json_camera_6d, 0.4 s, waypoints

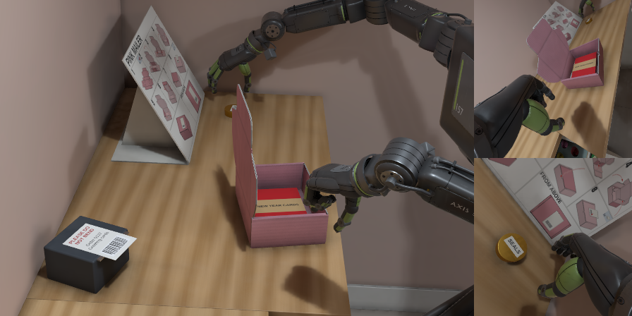R -19 -199 2093, -8 76 64, -99 1 -13, 77, tips 15 1 124, 21 93 125, 4 92 125, -13 93 121, -27 91 108. L 157 99 1279, -17 78 60, 64 55 -53, 26, tips 15 -18 125, 15 -75 125, 6 -43 74, -10 -40 66, -21 -39 59. Base. Camera 872, 3 -88 -48
{"right": {"position": [-0.019, -0.199, 2.093], "rotation": [0.109, 0.649, -0.753, -0.991, 0.014, -0.132], "gripper": 0.077, "thumb": [0.015, 0.001, 0.124], "index": [0.021, 0.093, 0.125], "middle": [0.004, 0.092, 0.125], "ring": [-0.013, 0.093, 0.121], "little": [-0.027, 0.091, 0.108]}, "left": {"position": [0.157, 0.099, 1.279], "rotation": [0.747, -0.298, 0.594, 0.642, 0.553, -0.531], "gripper": 0.026, "thumb": [0.015, -0.018, 0.125], "index": [0.015, -0.075, 0.125], "middle": [0.006, -0.043, 0.074], "ring": [-0.010, -0.040, 0.066], "little": [-0.021, -0.039, 0.059]}, "base": [0.000, 0.000, 0.000]}

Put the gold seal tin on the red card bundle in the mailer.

{"right": {"position": [-0.011, -0.167, 2.034], "rotation": [-0.107, 0.471, -0.876, -0.993, -0.094, 0.070], "gripper": 0.080, "thumb": [0.015, -0.001, 0.124], "index": [0.021, 0.094, 0.125], "middle": [0.004, 0.094, 0.125], "ring": [-0.013, 0.095, 0.121], "little": [-0.027, 0.096, 0.107]}, "left": {"position": [0.157, 0.100, 1.279], "rotation": [0.748, -0.298, 0.594, 0.642, 0.553, -0.531], "gripper": 0.026, "thumb": [0.015, -0.018, 0.124], "index": [0.016, -0.075, 0.125], "middle": [0.006, -0.043, 0.073], "ring": [-0.010, -0.040, 0.066], "little": [-0.021, -0.039, 0.059]}, "base": [0.000, 0.000, 0.000]}
